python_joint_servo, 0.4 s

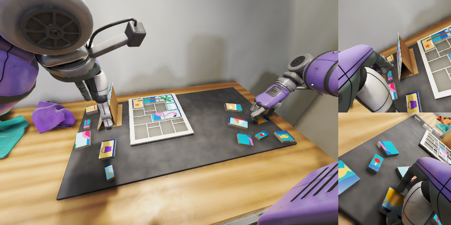R joints -46 99 59 52 139 -92 -117, 386 -554 16, 0 3 -100, 14 99 3, 24, tips 16 20 107, 16 73 108, 6 44 71, -10 41 63. L joints 121 14 -64 113 57 -115 82, 484 -31 206, 0 0 -100, -100 0 0, 96, tips 15 12 123, 21 -106 124, 4 -106 125, -13 -107 122. Torso joints 313. Base. Head -28 40. Camera 191 -41 404, 67 -36 -64, -48 -88 0
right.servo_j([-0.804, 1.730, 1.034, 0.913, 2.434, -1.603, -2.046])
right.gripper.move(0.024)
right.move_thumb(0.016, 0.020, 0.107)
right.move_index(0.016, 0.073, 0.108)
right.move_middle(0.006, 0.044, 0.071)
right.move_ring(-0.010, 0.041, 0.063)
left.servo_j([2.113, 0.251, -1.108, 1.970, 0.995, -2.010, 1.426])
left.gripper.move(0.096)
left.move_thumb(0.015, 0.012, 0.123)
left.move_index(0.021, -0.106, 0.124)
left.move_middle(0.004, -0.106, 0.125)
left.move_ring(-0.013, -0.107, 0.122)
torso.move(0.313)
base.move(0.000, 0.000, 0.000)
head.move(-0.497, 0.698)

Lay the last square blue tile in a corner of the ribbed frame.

right.servo_j([-0.671, 1.620, 1.073, 1.140, 2.334, -1.519, -1.763])
right.gripper.move(0.009)
right.move_thumb(0.017, 0.025, 0.106)
right.move_index(0.017, 0.068, 0.107)
right.move_middle(0.006, 0.044, 0.067)
right.move_ring(-0.010, 0.041, 0.059)
